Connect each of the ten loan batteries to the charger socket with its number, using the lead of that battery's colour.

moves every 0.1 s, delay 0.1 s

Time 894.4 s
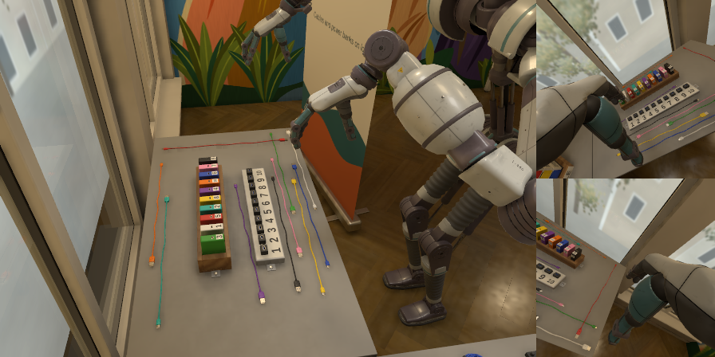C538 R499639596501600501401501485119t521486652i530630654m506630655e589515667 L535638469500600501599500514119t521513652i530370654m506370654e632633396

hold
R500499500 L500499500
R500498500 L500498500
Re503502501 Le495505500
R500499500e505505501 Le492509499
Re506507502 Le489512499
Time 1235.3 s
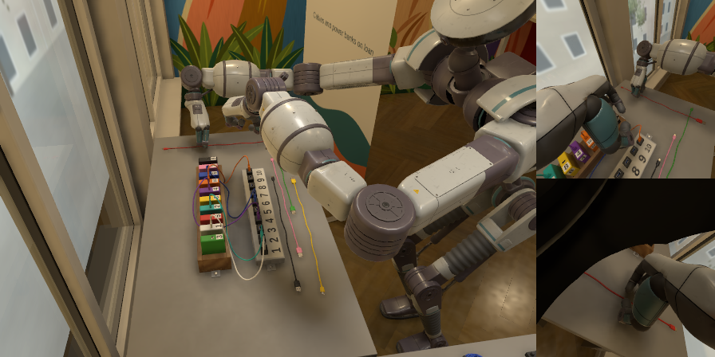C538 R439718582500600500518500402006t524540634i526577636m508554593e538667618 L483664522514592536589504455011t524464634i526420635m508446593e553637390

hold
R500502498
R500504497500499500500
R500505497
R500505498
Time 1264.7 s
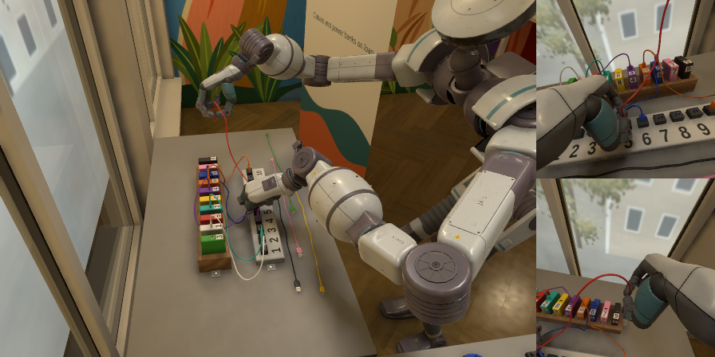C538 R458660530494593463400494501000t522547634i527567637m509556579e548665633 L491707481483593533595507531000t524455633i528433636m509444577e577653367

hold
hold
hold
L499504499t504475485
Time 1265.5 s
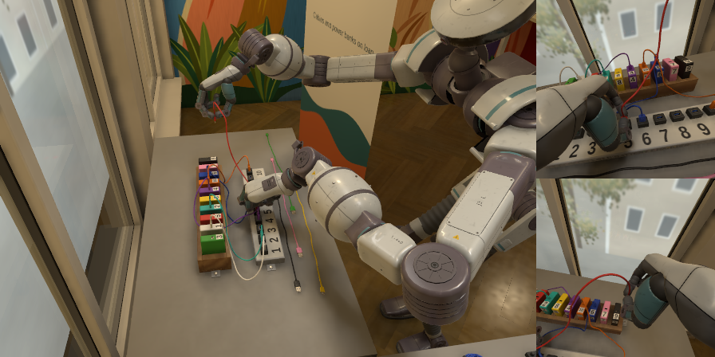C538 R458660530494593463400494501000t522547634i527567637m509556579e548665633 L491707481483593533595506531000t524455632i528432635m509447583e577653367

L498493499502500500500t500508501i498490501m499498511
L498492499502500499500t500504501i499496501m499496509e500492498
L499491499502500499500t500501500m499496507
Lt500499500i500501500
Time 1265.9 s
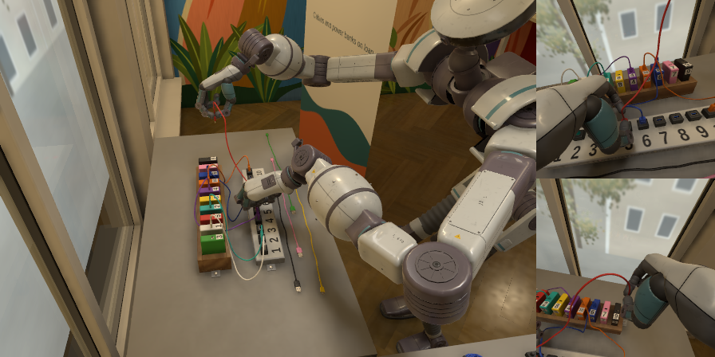C538 R458660530494593463400494501000t522547634i527567637m509556579e548665633 L491704481484593534595505531008t524462633i526421636m508446595e577650366

R500500500
Lm500499501
Li500501500
Lt500499500i500502500m500501497
L499500500t500496500i501505500m500501496
L499501500i501505500
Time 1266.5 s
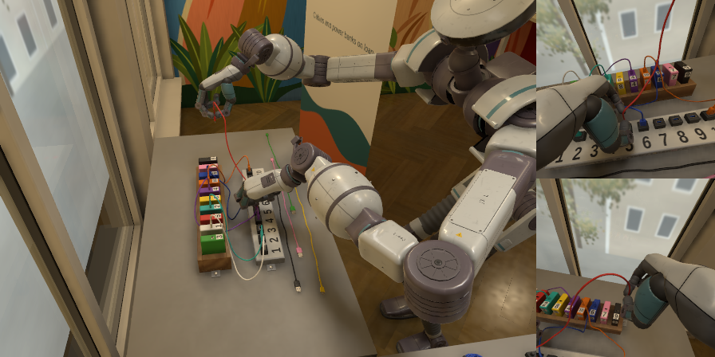C538 R458660530494593463400494501000t522547634i527567637m509556579e548665633 L491704481484592535595504532006t524461633i526423636m508444596e577650366

Lt500496500i501505500m500501498
Lt500497500i501505500
Lt500497500i500505500
Lt500497500i500505500
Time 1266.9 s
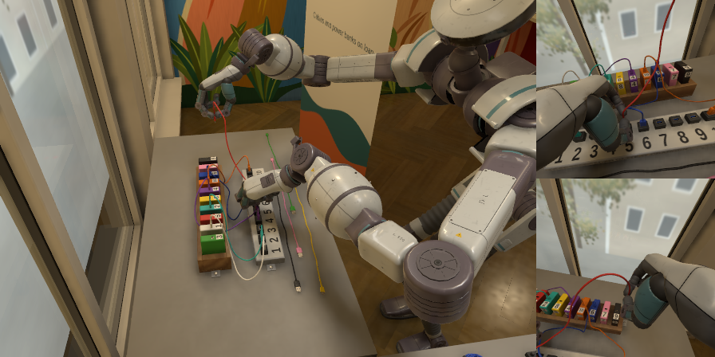C538 R458660530494593463400494501000t522547634i527567637m509556579e548665633 L490704481484592535595504531000t524456633i528429636m508446593e577650366

Lt500496500i500505500
Lt500496500i501505499
Lt500495500i501506499
Lt500496497i501505497m500500499
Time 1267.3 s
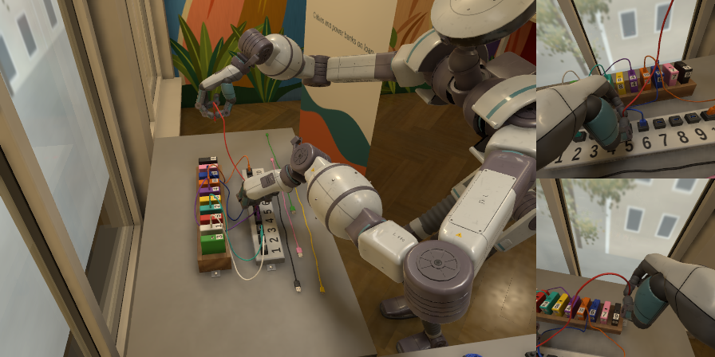C538 R458660530494593463400494501000t522547634i527567637m509556579e548665633 L490704481484592535595504531000t525454634i528433636m508446593e577650366

Lt502485492i503515491m500500497
Lt503476485i505523484m500501496
Lt504473483i506525482m500500496
Lm500500496
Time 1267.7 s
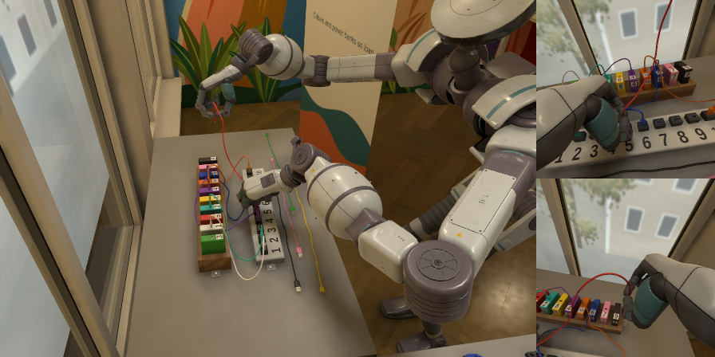C538 R458660530494593463400494501000t522547634i527567637m509556579e548665633 L490704481484592535595504531000t525453634i528434636m508446590e577650366

Lm500500496
L499503500m500500496
L500505500m500500496
L500508500m500500496
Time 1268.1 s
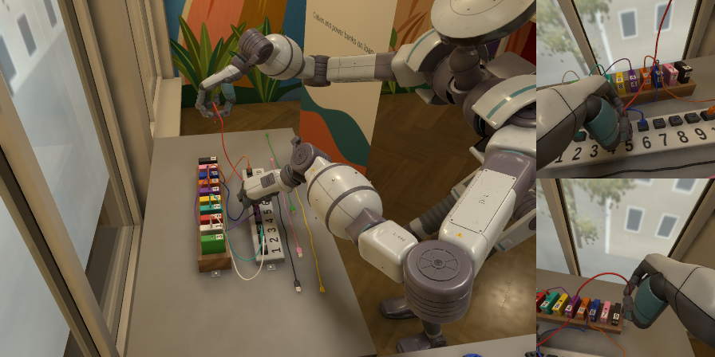C538 R458660530494593463400494501000t522547634i527567637m509556579e548665633 L490704481484592535595504531000t525453634i528434636m508446585e577651366

L500511500
L500513500m500500496
L499512500
L499511500
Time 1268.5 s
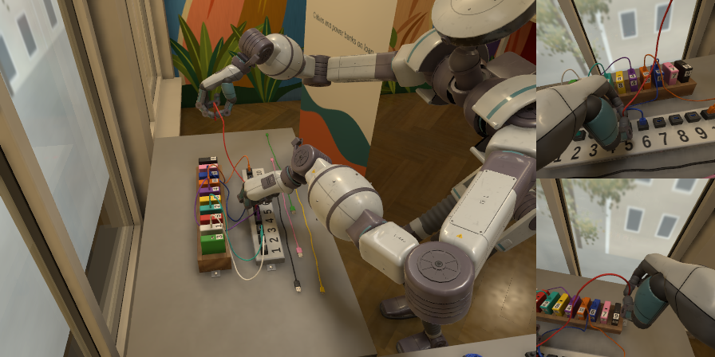C538 R458660530494593463400494501000t522547634i527567637m509556579e548665633 L491705481484592535595505531000t525453634i528434636m508446580e577652366

L499511500m500498499
L499513500
L499514500
hold
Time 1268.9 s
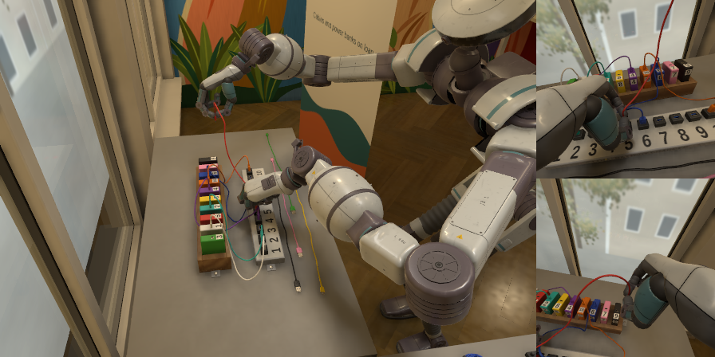C538 R459660530494593463400494501000t522547634i527567637m509556579e548665633 L491706481484592535595505531000t525454633i528434636m508444578e578652366

hold
L499507500t503474484i505523483
L499501500t502483490i503514489m500501504
L498500500t500498497i500498497m500502509
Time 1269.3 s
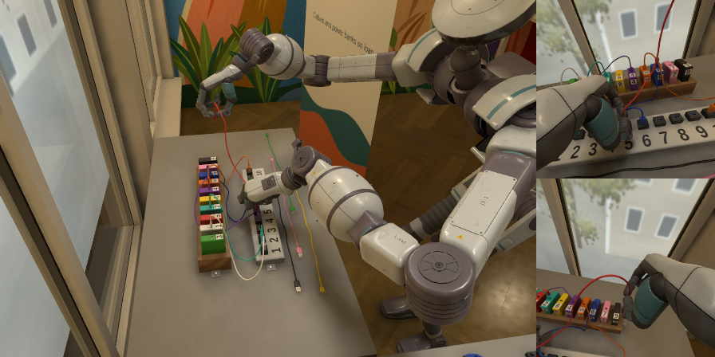C538 R458660530494593463400494501000t522547634i527567637m509556579e548665633 L491706481484592535595505531000t525454634i528434636m508444578e577652366

Lt499507500i498489500m500501508
Lt499508500i498488500m500501511
L500498499t499509501i498489501m500499510
L501487495t499504500i499496500m500500508
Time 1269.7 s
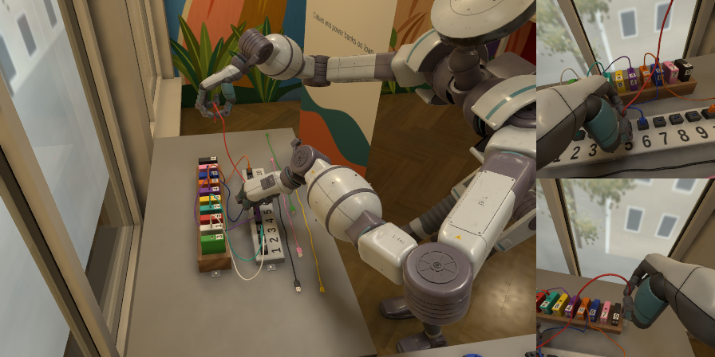C538 R458660530494593463400494501000t522547634i527567637m509556579e548665633 L490705481484592535595505531004t524459633i526424635m509446589e577652366

R500501497 L501473490t500501500m500499506e506483490
R500501485 L499459485t500499500i500501500e507474488
R501502470 L498451483i500501500m500500499e507471489
R500503457 L495448481e508471489
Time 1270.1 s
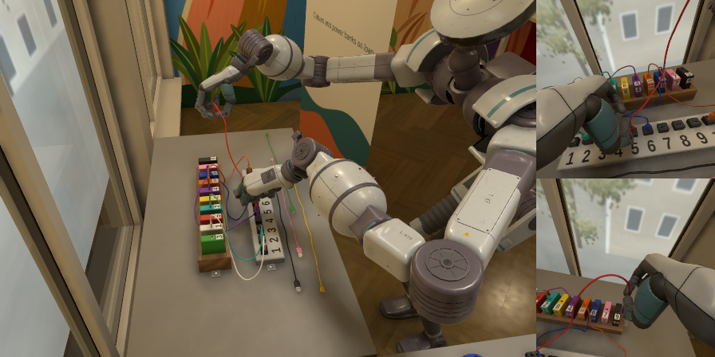C538 R458661526494593463400494501000t522547634i527567637m509556579e545666629 L490692476484592535595505532007t524461633i526422635m509445597e580643362

R500504450 L491448480m500501497e507472491
R500504448 L485451476500500499500m500500498e508475491
R500505448 L481457471e510479491
R500503448 L476465463e512483491
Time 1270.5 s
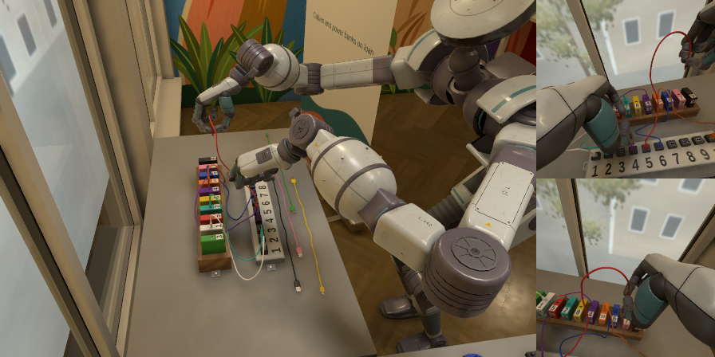C538 R458662505494593463400494501000t522547634i527567637m509556579e535668613 L486671467484592535595504532006t524461633i526422635m509446594e584632358

R501505447 L473473458e514488490
R501507448 L471480455e513492491
R501509449 L470484453e512494492
R501518452 L470488453e510496493
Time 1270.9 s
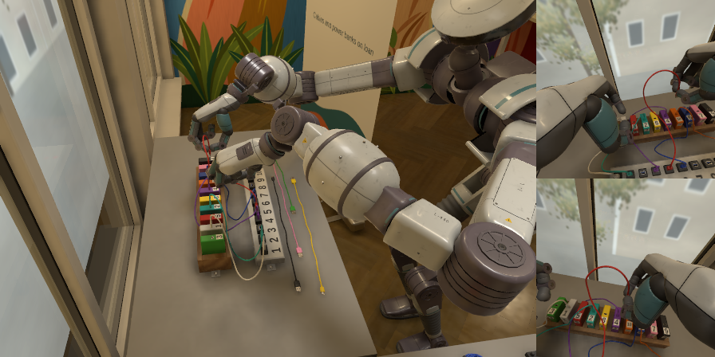C538 R459665483494593463400495501000t522547634i527567637m509556579e529669595 L474660449485593535595504531007t524461633i526422635m509446593e589628355

R501524457499501500500 L470487453e506496496
R501533466 L470488454e503498498
R501534474 L470486454e500496500
R501531484 L470487454e500496500
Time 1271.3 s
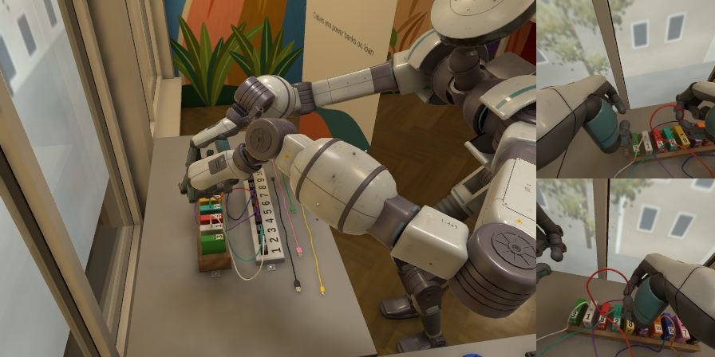C538 R459676466495593463400495502000t522547634i527567637m509556579e528675583 L462655428485592535595503531007t524461633i526422635m509446593e590626354

R501525491 L470487454e495496503
R500514497 L471488455e492497505
R500504499 L473488458e493497505
L478491465e493498505
